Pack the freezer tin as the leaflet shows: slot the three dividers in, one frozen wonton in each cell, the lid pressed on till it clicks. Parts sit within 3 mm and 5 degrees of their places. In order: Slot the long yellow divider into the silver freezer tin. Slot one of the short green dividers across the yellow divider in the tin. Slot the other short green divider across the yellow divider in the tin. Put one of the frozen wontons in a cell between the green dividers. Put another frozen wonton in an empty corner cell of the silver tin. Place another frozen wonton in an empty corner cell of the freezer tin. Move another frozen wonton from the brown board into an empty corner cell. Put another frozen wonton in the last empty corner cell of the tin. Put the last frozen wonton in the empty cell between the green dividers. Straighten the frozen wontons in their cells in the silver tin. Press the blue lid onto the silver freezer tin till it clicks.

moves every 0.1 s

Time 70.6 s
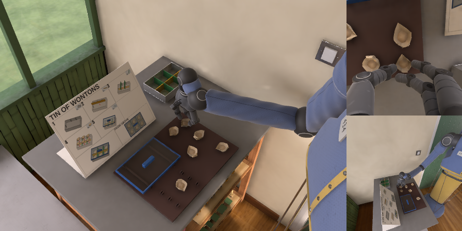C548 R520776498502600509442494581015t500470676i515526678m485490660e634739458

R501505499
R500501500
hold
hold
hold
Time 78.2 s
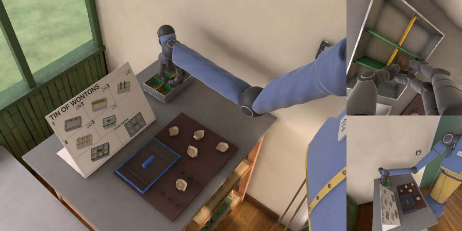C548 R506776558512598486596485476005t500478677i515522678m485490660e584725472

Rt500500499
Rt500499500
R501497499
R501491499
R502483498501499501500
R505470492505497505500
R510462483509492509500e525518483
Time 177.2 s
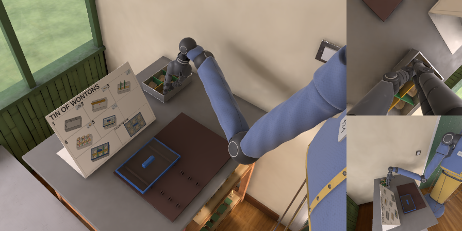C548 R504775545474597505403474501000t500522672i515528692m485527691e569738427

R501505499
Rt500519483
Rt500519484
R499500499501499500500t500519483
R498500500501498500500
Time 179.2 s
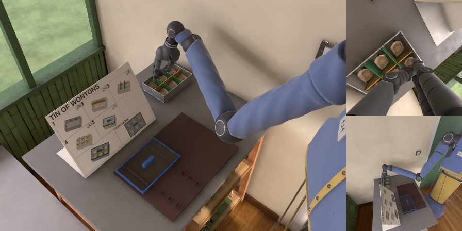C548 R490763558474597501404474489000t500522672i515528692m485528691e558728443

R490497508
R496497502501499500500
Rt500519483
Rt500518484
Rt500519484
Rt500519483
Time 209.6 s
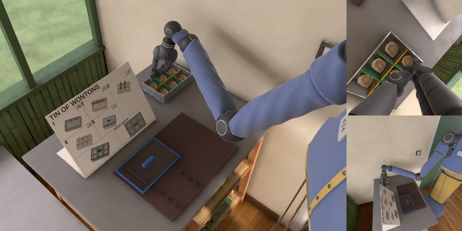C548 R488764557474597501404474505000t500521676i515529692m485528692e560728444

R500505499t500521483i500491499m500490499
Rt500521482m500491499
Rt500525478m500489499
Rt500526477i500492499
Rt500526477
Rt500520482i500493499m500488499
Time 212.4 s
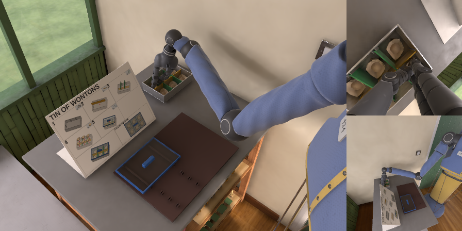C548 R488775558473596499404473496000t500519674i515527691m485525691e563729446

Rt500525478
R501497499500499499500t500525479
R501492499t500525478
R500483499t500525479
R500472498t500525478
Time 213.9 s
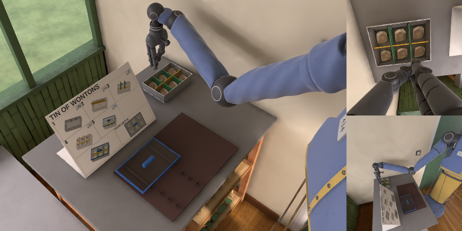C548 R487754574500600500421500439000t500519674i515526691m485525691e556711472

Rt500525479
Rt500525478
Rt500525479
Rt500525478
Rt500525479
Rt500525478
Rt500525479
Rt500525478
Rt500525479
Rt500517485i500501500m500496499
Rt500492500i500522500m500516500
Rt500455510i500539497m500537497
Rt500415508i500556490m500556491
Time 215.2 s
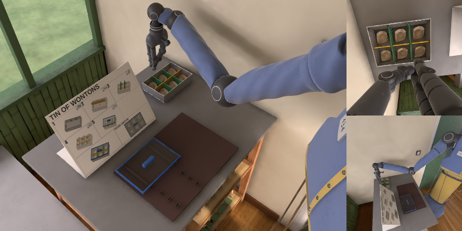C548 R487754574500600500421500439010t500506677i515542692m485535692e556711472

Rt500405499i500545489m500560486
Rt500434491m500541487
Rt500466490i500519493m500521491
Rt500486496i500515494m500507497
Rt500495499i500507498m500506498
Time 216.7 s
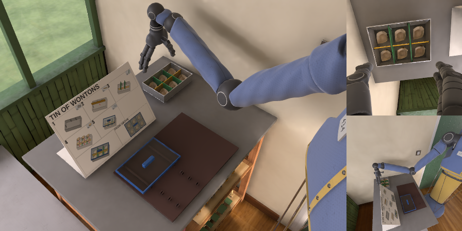C548 R487755574500600500421500439152t500408677i515590678m485590678e562715472

R502497496t500508500i500492500m500492500
R507498491501502501500t500512500i500488500m500488500
R514498481502505502500t500511500i500489500m500489500
R521498469503508503500t500509499i500490499m500490499
R527498459504512504500t500507499i500490499m500489499e528535461
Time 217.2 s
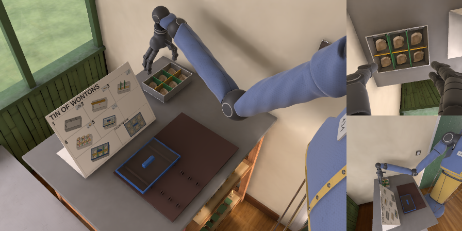C548 R492754567497600503417499445131t500422677i515576679m485576678e567724462

R531499450504514505500t500506500i500489500m500489500
R532499445504515505500t500506500i500488500m500488500
R529500443503517505500t500507500i500488500m500488500
R524501441502517505500t500508500i500488500m500488500
R520501439501517506500t500508500i500488500m500488500
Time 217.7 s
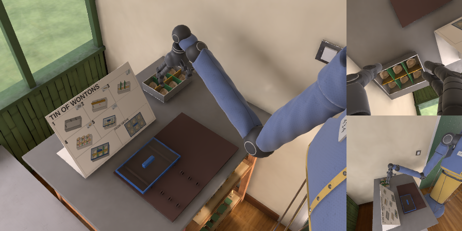C548 R507754537488598513405492471102t500433677i515558678m485557678e587742434

R515500439499518506500t500509500i500488500m500488500
R509500438498518505500t500509500i500488500m500488500
R504500437498518505500t500510500i500488500m500488500
R499501437497518505500t500510500i500488500m500488500
R494500437495517505500t500510500i500488500m500488500
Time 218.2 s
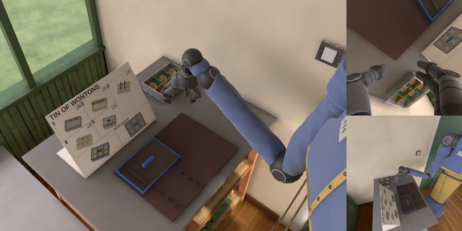C548 R511755504483597517402482505070t500447677i515540678m485539678e608750414

R488500437494517505500t500512500i500488500m500488500
R483501439494517504500t500512500i500488500m500488500
R479501441494517504500t500512500i500495500m500495500
R476500443493517504500t500512500i500495500m500496500
R473500444492516503500t500512500m500498500
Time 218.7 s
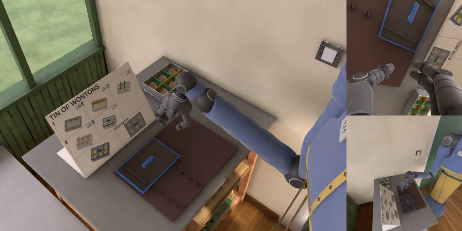C548 R501756471480597514411476538038t500465677i515526678m485526678e618751410

R470499445492515502500t500502499i500497499m500497499
R471499449493514502500t500507498i500492498m500492498
R475500456493512502500t500502500i500499500m500499500
R480499464494510502500t500509498i500495499m500496499
R485498473496507501500t500500501i500503501m500503501
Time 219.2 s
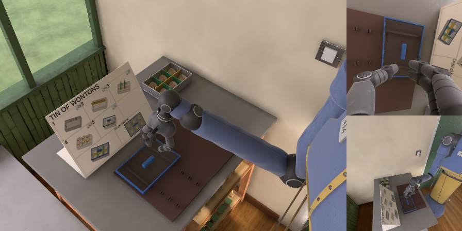C548 R487756448480598508423479560025t500473676i515521677m485521677e613751411

R491499483497504501500t500502500i500499500m500499500
R495499491498502501500t500499501i500504501m500503501
Rt500500501
hold
Ri500501500
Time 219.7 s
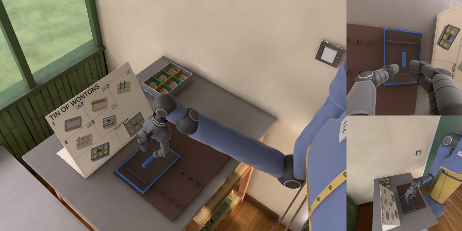C548 R483756442479598506427481565025t500475676i515523678m485522678e611750410

hold
R501499498
hold
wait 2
R498503500499500498500
R496509501498500496500
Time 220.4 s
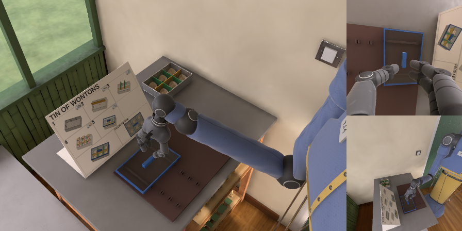C548 R483757442480598505426482565026t500475677i515523678m485523678e610750410

R493518501496500493500
R492525502495500491500
R493527501496500493500
R496524500498501496500
R499519499499500498500
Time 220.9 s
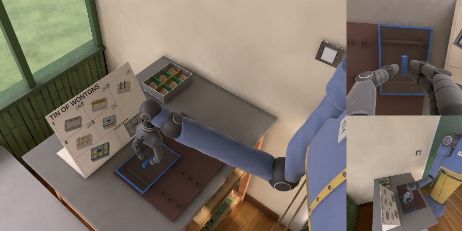C548 R479772443493600497426497567026t500475677i515523678m485523678e602749407

R500514499
R500509498
R500505498
R500502499
hold
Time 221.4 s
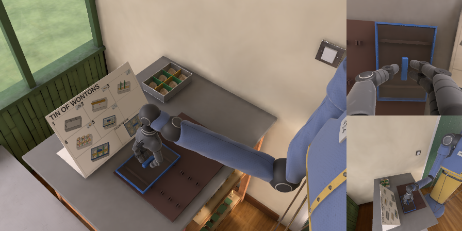C548 R479776443493600497425497566026t500475677i515523678m485523678e602749406

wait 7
R501499499
hold
Rt500499500
hold
hold
Rt500505500i500495500m500495500
hold
Rt500505500i500495500m500495500
Rt500505500i500495500m500500499
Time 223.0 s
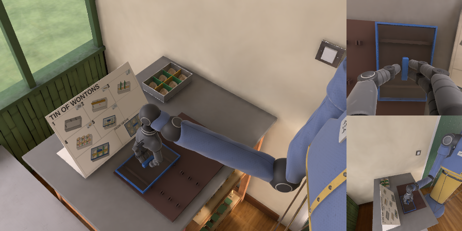C548 R479776443493600497425497566017t500479677i515519678m485519678e602750406

Rt500505500i500495500m500501500
Rt500505500i500500499
Rt500504499i500497499m500498500
Rt500511495i500490496m500491497
Rt500518491i500482493m500484494
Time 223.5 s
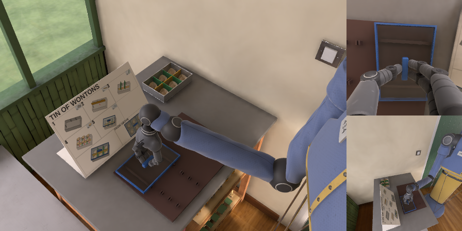C548 R479776443493600497425497566012t500484677i515518678m485519678e602750406

Rt500520490i500481493m500483494
Ri500481493
Rm500484494
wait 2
R501492499
R501483499
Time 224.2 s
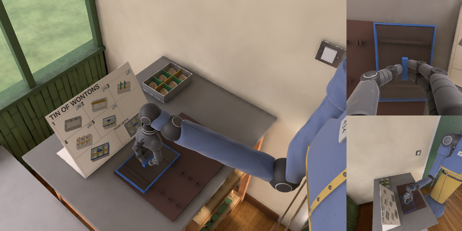C548 R479775443493600497425497566010t500484676i515516678m485517678e602750406

R502470500501500501500
R505460504501500502500
R518463518502501503500
R532475533502501504500
R540487542502501503500
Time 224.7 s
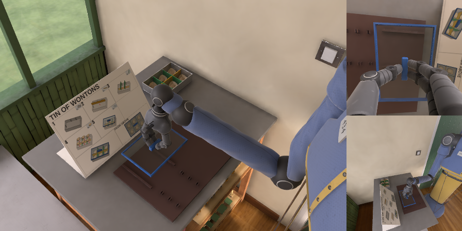C548 R489758453487599500426490567010t500484676i515516678m485517678e605750409

R542493545503501502500
R542496546
R542497546502500500500
R540498547502500500500
R537498549503501500500
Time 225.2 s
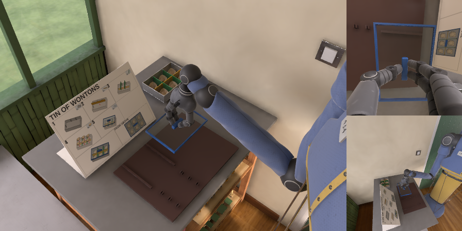C548 R511757479484599503427487567010t500484676i515516678m485517678e614751407

R533498552
R529498555
R523499557501501499500
R516500559
R508500562501501499500
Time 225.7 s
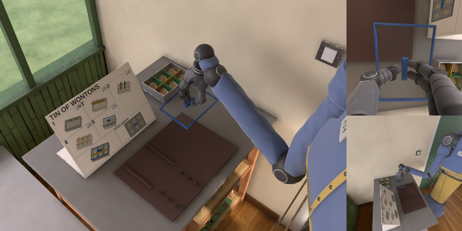C548 R524757510485599503428486568010t500484676i515516678m485517678e609750414

R500501562500501498500
R492502561
R484502560500500498500
R476503558499500498500
R471503554499501497500
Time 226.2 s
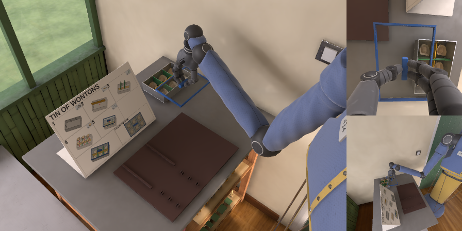C548 R516759543489599500428492568010t500484676i515516678m485517678e593743438

R468503548499501497500
R468502543499500498500
R470502534500500499500
R475501526500500499500
R484500516
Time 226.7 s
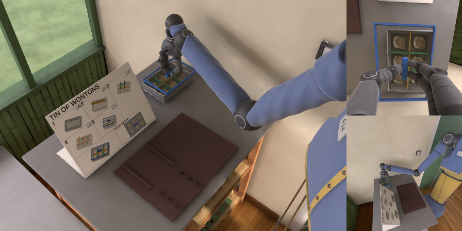C548 R501762563493600497427497569010t500484676i515516678m485517678e578730459

R490499509
hold
R499498500500500500500
hold
hold
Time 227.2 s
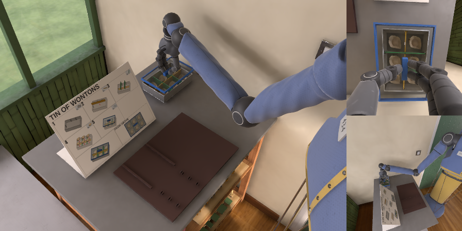C548 R499762565493600497427497569010t500484676i515516678m485517678e576728462

hold
hold
R501497499
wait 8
R500500499
R500503499501501501500
R500503498
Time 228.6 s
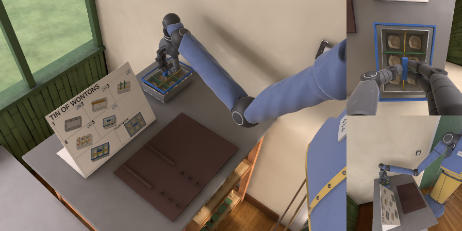C548 R499763565493600497428497569010t500484676i515516678m485517678e576728461

R500503498
R500503499
R500504499
R500503499
R501503499
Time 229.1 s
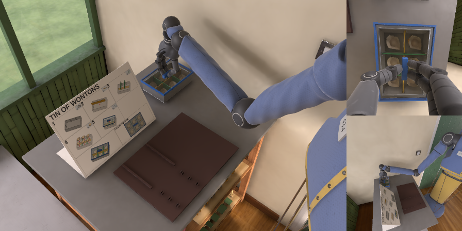C548 R499766565492600498428496569010t500484676i515516678m485517678e576729461

R501503499
R501503499
R501503499
R501503499
R501503498
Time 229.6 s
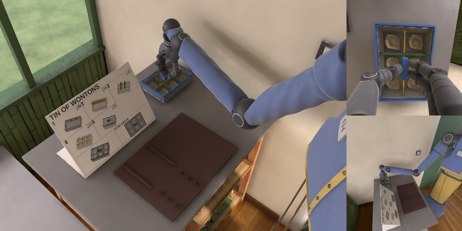C548 R499769565493600498428496569010t500484676i515516678m485517678e576729460

R501501498
hold
hold
R500502499
R500504499
R501507498
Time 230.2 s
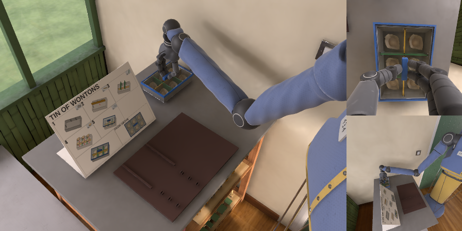C548 R499769565492600498428496569010t500484676i515516678m485517677e576729460

R501509498
R501510498
R501511498
hold
R500511498
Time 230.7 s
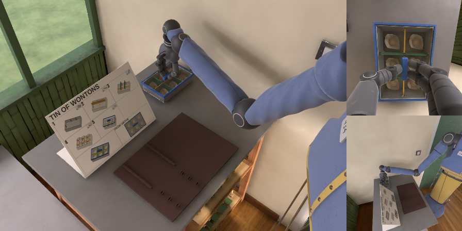C548 R499770565493600498428496569010t500484675i515516678m485517677e576729460

hold
hold
R501508498
R501505498
R501502498
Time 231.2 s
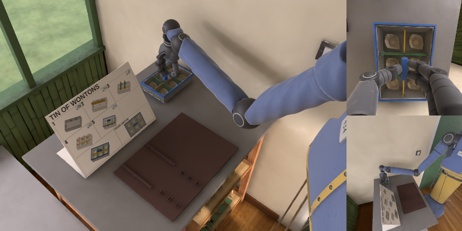C548 R499770565493600498428496569010t500484675i515516677m485517677e576729461

R501498498
R501497497501500501500
R501496497
hold
R501496498
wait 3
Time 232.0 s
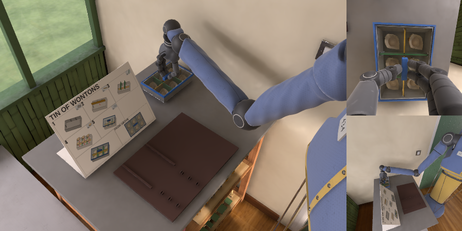C548 R499770565492600498428495569010t500484676i515516678m485517677e577729459

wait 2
R501497498t500511496i500491497m500492497
Rt500499500i500499500m500499500
R501498498t500498500i500501500m500501500
Rt500497500i500502500m500502500
Rt500497499i500503499m500503499
Rt500492500i500509500m500508500
R501497499t500484501i500517500m500516500
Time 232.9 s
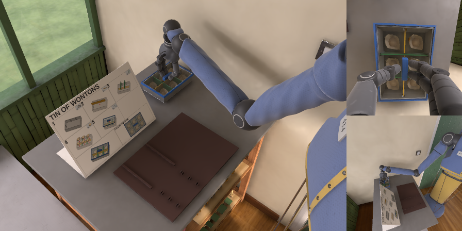C548 R499770565492600498428495569021t500478676i515521678m485522678e577729459

R500496499t500480501i500520500m500519500
R500491499t500484500i500514500m500513500
R501485498t500492500
R503474497501503500500
R505465493502507501500
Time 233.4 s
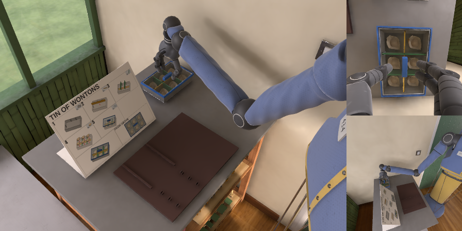C548 R499763565492600499430495571059t500458677i515540678m485540678e577729460

R513462484505518504500m500501500
R520465474508530507500
R523468469508534510500
R522471471507533511500
R518477476505528510500
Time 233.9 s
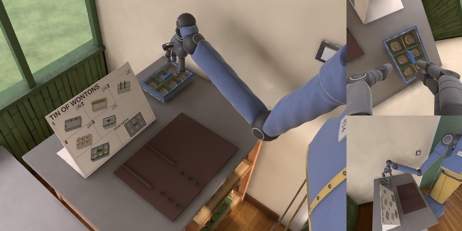C548 R508745553482597519475477594060t500458677i515540678m485540678e597739453

R514483481504522509500
R509488487502514506500
R506492492501508504500
R503496495500504502500
hold
